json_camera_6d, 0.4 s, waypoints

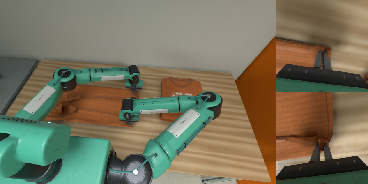R -52 193 917, -2 56 83, 100 7 -3, 13. L -26 1 1049, 0 56 83, 100 8 -5, 5. Base. Camera 884, 1 -56 -83
{"right": {"position": [-0.052, 0.193, 0.917], "rotation": [0.076, -0.828, 0.556, 0.997, 0.073, -0.029], "gripper": 0.013}, "left": {"position": [-0.026, 0.001, 1.049], "rotation": [0.095, -0.822, 0.562, 0.995, 0.079, -0.053], "gripper": 0.005}, "base": [0.000, 0.000, 0.000]}

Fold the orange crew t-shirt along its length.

{"right": {"position": [-0.053, 0.194, 0.915], "rotation": [0.076, -0.827, 0.557, 0.997, 0.074, -0.027], "gripper": 0.010}, "left": {"position": [-0.028, 0.000, 1.049], "rotation": [0.095, -0.822, 0.562, 0.995, 0.082, -0.049], "gripper": 0.006}, "base": [0.000, 0.000, 0.000]}
